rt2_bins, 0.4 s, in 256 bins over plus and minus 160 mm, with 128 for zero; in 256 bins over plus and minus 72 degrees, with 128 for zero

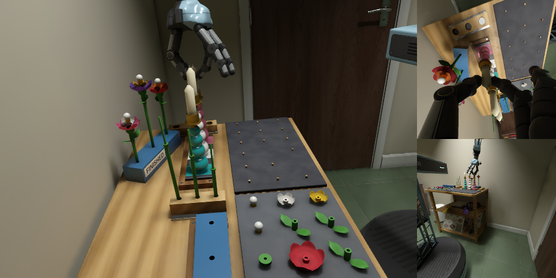R 306 748 1035, -19 8 -98, -61 -79 5, 14, tips 0 -20 175, 30 98 175, 0 17 178, -30 98 176. Base. Camera -502 951 1252, 86 -24 -46, -32 -94 -10

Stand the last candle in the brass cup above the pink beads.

0 128 128 127 128 128 128 226 128 115 132 128 128 128 128 147 136 128 128 128 128 128 128
